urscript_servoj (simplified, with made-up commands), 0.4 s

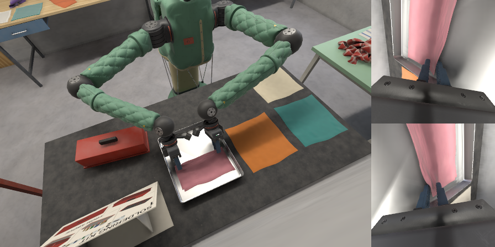R joints 93 63 -93 106 65 -64 -41, 866 -403 26, 57 0 -82, 82 0 57, 17. L joints 101 7 -103 88 65 -74 -3, 864 -204 25, 57 0 -82, -82 0 -57, 17. Torso joints 451. Base. Camera 1146 -420 805, -52 14 -84, 38 92 -8
right: servoj([1.6152, 1.1077, -1.6167, 1.8526, 1.1320, -1.1219, -0.7147])
right: rq_move(215)
left: servoj([1.7559, 0.1268, -1.7957, 1.5404, 1.1321, -1.2977, -0.0459])
left: rq_move(215)
set_torso([0.451])
set_base([0.000, 0.000, 0.0000])

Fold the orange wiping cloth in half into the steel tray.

right: servoj([1.6201, 1.1133, -1.6128, 1.8616, 1.1351, -1.1301, -0.7147])
left: servoj([1.7617, 0.1291, -1.7916, 1.5484, 1.1358, -1.3048, -0.0440])
set_base([0.000, 0.000, 0.0001])
